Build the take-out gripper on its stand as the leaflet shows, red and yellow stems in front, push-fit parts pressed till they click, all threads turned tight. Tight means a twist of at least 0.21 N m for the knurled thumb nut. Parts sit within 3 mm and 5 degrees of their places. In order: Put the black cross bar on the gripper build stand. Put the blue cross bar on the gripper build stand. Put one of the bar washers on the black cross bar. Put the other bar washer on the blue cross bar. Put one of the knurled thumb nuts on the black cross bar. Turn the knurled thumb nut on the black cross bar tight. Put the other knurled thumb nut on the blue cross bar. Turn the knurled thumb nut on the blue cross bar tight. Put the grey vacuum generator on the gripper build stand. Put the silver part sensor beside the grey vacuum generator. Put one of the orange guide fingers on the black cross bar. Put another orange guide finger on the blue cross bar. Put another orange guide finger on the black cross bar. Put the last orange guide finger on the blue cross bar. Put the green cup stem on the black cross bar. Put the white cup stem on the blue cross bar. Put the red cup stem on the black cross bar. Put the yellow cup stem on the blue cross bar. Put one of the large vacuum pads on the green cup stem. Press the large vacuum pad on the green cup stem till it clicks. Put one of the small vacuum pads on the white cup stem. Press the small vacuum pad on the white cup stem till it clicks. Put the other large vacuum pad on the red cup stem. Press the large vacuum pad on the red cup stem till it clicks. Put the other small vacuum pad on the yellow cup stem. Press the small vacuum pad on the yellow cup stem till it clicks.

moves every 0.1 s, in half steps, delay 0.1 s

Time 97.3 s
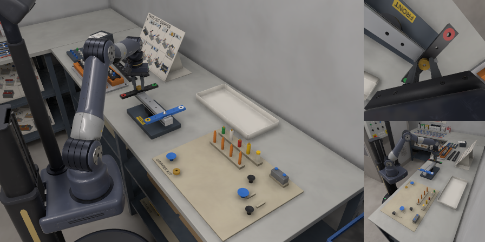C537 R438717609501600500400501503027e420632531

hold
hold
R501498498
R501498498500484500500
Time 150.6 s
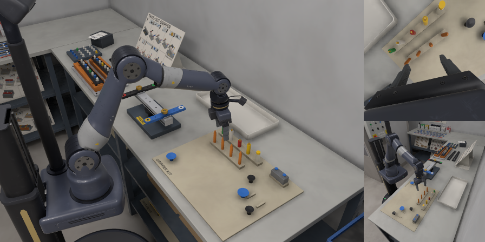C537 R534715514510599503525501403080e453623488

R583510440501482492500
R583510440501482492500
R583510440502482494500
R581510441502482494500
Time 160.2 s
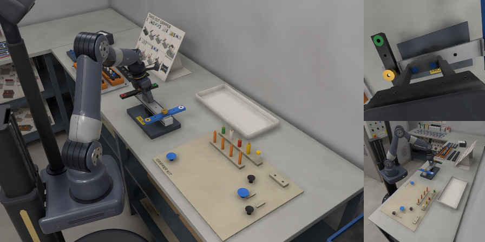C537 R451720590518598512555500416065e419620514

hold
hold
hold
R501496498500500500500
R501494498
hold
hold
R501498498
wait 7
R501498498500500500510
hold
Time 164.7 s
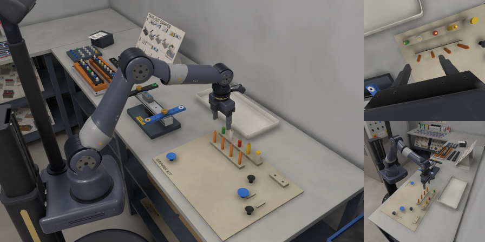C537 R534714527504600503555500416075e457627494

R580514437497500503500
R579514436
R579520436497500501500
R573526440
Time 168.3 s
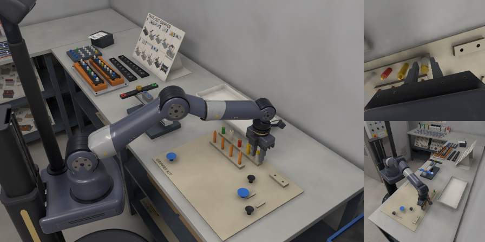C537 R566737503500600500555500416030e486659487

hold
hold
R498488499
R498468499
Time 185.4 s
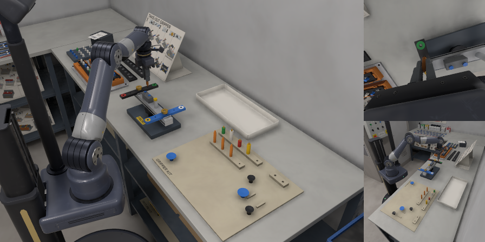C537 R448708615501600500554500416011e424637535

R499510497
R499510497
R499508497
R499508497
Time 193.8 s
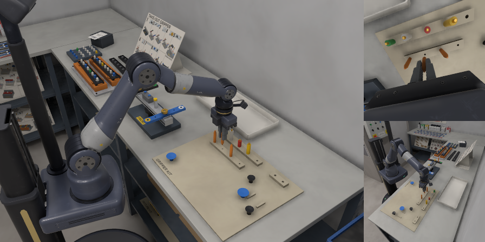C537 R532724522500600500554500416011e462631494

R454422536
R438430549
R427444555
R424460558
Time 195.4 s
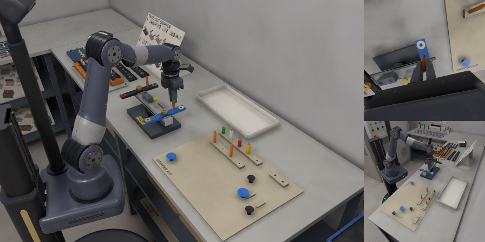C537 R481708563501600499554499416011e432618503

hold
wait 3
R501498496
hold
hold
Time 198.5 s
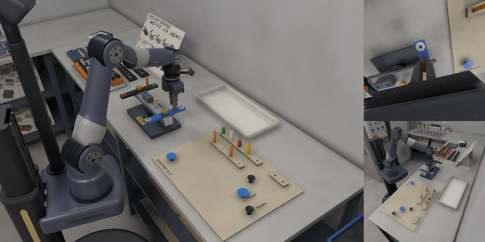C537 R482712563500600500554499416011e433619504

hold
hold
R499498497500500500515
hold
hold
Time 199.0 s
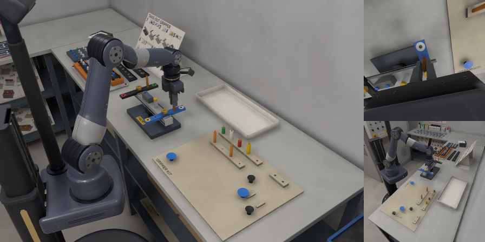C537 R482712563501600500554499416017e433618504

hold
R501492498
R501470498
R499454497
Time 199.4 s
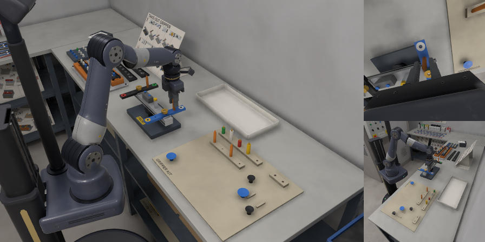C537 R482710563500600499554499416026e433618504

R499450497
R508452490
R527454474
R546464454
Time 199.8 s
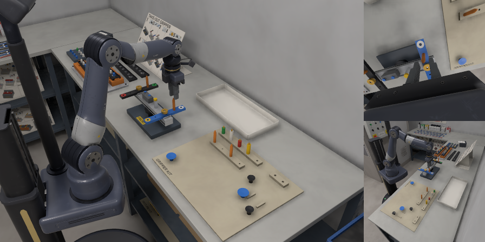C537 R483700562501600500554499416026e431617501

R565486437
R574512430
R578526427
R575532428
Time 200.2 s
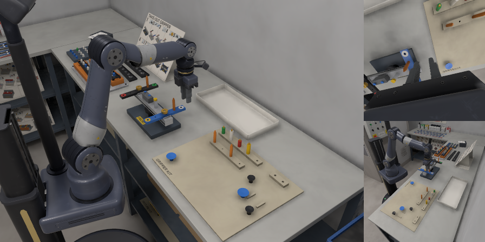C537 R498699549500600500554500416026e435617497

R573534428
R574536430500502500500
R574536430
R575538428
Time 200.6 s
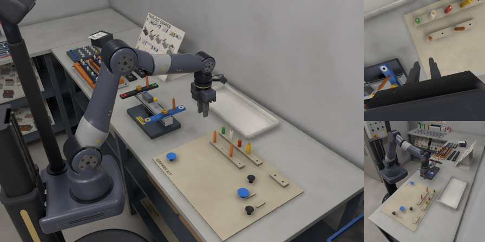C537 R515706533499600500554500416026e445620494

R573536430
R571538429
R569540434
R562540440
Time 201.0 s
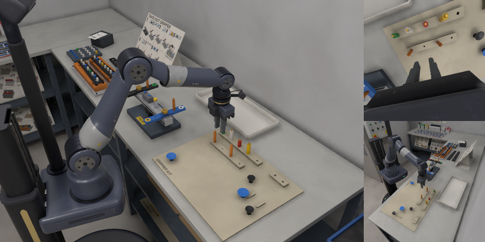C537 R531715518499600500554500416026e456626491

R545538455
R529530469
R512516485
R501502496
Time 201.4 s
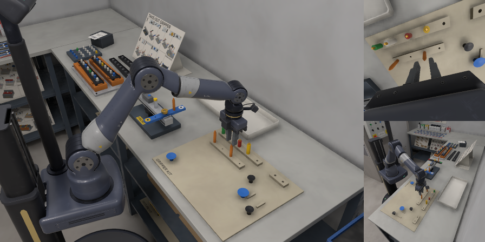C537 R540723510499600500554500416026e466633488

hold
hold
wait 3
R496496500
hold
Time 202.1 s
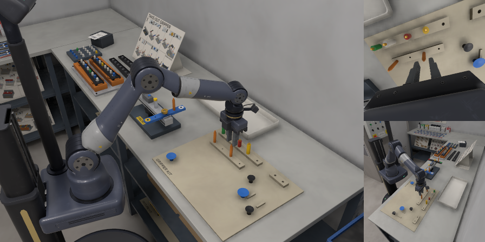C537 R540723510500600500554500416026e466633488

R498498499
hold
R499500497
R500520500
R502546501
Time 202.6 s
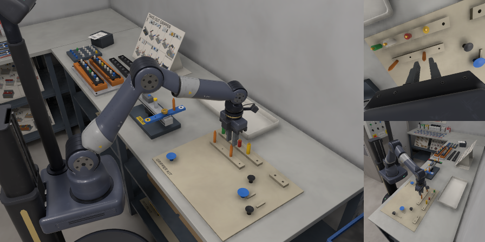C537 R540723510500600500554500416026e466633488

R500554500
R499546497501498498500
R498526499
R498508499
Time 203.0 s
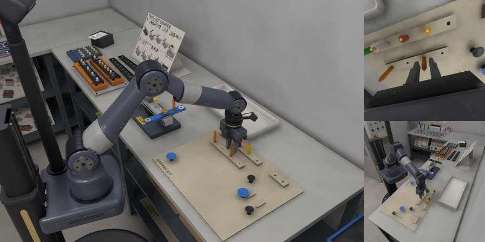C537 R541733510500600500554500416026e469636489

hold
hold
R499498497500500500474
hold
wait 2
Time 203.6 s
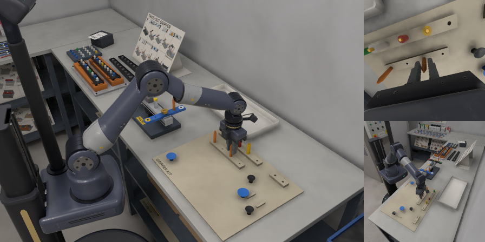C537 R541735510500600500555500416016e469637489

R498498499
hold
R498490499
R498472499
R498452499
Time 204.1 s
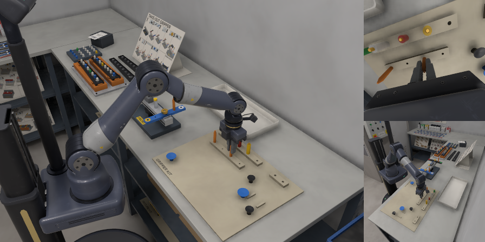C537 R541734510500600500555500416011e469636489

R496436499
R495420502
R491408505
R486400509
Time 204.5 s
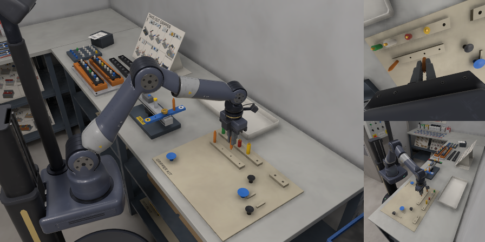C537 R540723510500600500554500416011e465632488

R477400515
R467402524
R456410535
R445426543
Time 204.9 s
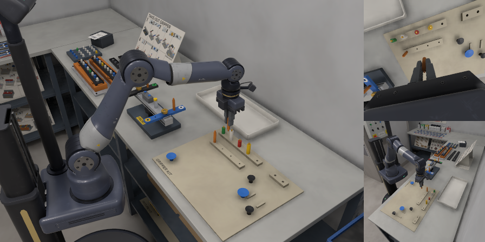C537 R537702513501600500554500416011e457626488

R435446552
R425462559
R422482562
R419494565
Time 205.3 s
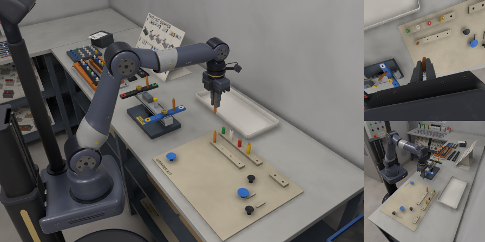C537 R522687525501600500554499416011e446619490

R416500566
R417500564
R416500566502500501500
R420502563
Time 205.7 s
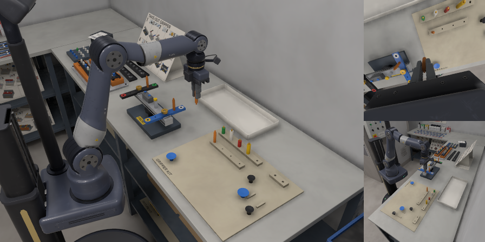C537 R504686540501600499554499416011e436616492

R420502563
R421502564
R421500566
R416500566
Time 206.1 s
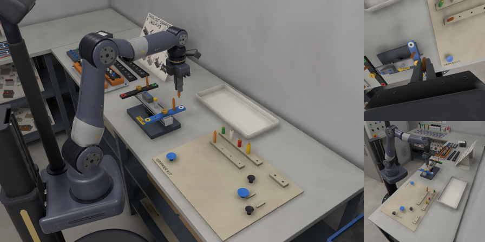C537 R486687555501600500554499416011e429614495

R418502562
R419502565
R420502563
R420502561
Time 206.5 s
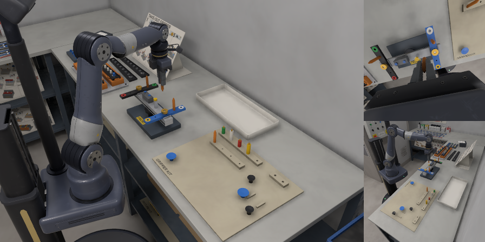C537 R468687570501600500554499416011e424614500

R419500565
R419504565
R419506565
R420514561
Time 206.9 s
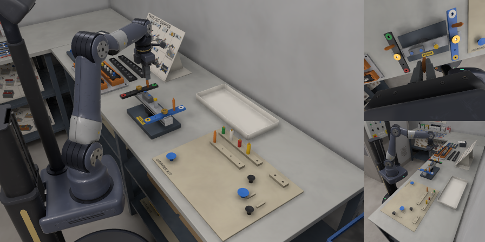C537 R453688582501600500554499416011e420616507

R423526560
R429540554
R442556544
R460562532
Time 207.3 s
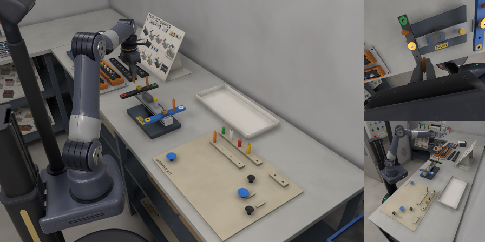C537 R434694598501600500554499416011e416621517

R481556516
R492542503
R498518499
hold
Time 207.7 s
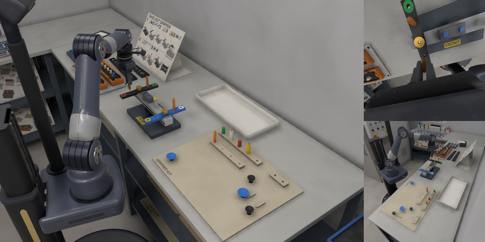C537 R428706602501600500554500416011e414624523

hold
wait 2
R501498496
hold
hold
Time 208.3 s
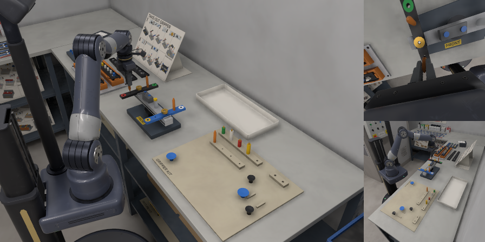C537 R428707602501600500554500416011e414624523

hold
R501500498
R501506496
R501510496
R501510498
R501508498
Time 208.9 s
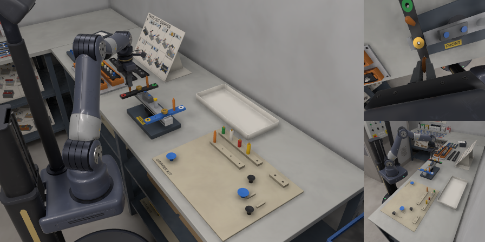C537 R428708602501600500554500416011e414624523

R501510498
R501510498
R501512498
R501512498
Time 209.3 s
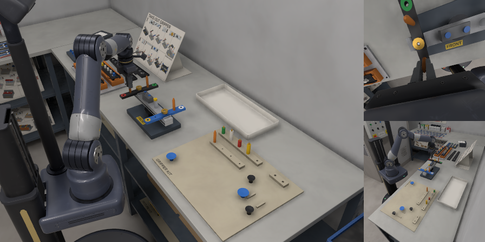C537 R428710602501600500554500416011e415625524

R501510498
R501512498
R501516498
R501522498
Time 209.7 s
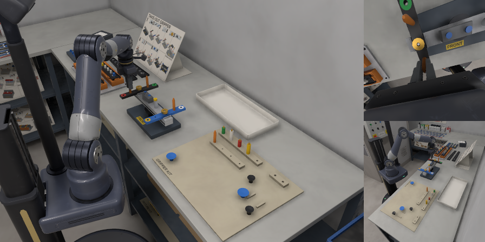C537 R428711602501600501554500416011e415625524

R501498498
hold
hold
hold
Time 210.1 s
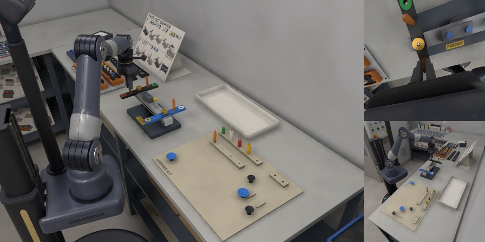C537 R428712602501600500554500416011e415625524

hold
hold
R501496496
R501494496
hold
hold
R501498498
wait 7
R501498498500500500515
hold
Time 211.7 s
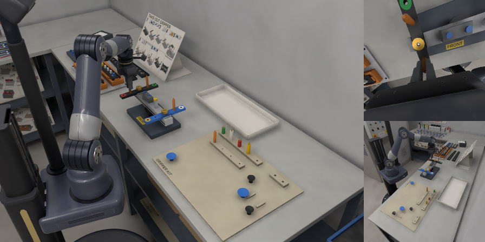C537 R428712602501600500554500416011e415625524

hold
hold
R499494497
R499474497
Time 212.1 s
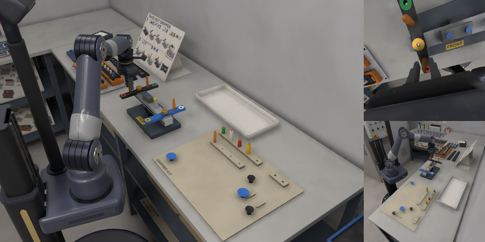C537 R428711602501600500554500416026e415625524

R501456498
R501450498
R507452494
R525452480
